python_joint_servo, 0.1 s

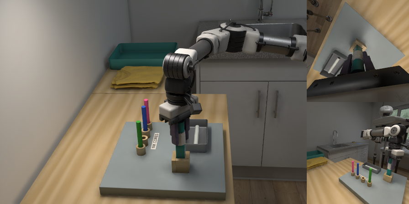R joints -10 100 -88 77 -80 94 -69, 631 454 141, 0 0 -100, 40 92 0, 30. Torso joints 639. Base. Camera 282 1298 727, 40 -79 -45, -90 -42 -6
arm.servo_j([-0.178, 1.752, -1.543, 1.347, -1.401, 1.638, -1.198])
arm.gripper.move(0.030)
torso.move(0.639)
base.move(0.000, 0.000, 0.000)

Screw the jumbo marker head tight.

arm.servo_j([-0.179, 1.770, -1.566, 1.345, -1.378, 1.621, -0.722])
arm.gripper.move(0.001)
